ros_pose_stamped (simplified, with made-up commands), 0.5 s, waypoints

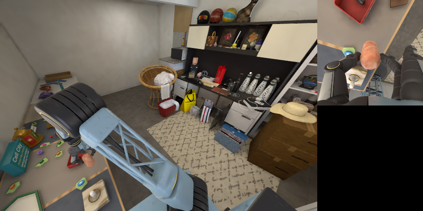R 629 411 134, 0 0 -100, 41 -91 0, 49, tips 0 -37 175, 30 104 173, 0 36 178, -30 109 170. Base. Camera 17 160 893, 70 -41 -58, -50 -87 0
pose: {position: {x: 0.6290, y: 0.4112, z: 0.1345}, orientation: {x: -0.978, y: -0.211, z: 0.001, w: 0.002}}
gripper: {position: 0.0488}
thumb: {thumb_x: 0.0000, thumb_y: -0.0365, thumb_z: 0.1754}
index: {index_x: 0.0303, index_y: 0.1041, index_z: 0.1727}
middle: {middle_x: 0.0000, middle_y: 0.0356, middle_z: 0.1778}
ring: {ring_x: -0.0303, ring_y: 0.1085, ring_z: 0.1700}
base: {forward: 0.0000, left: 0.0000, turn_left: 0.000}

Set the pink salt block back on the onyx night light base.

pose: {position: {x: 0.5225, y: 0.4079, z: 0.1903}, orientation: {x: -0.977, y: -0.211, z: 0.002, w: 0.001}}
gripper: {position: 0.0338}
thumb: {thumb_x: 0.0000, thumb_y: -0.0103, thumb_z: 0.1674}
index: {index_x: 0.0303, index_y: 0.1084, index_z: 0.1695}
middle: {middle_x: 0.0000, middle_y: -0.0045, middle_z: 0.1627}
ring: {ring_x: -0.0303, ring_y: 0.1049, ring_z: 0.1717}
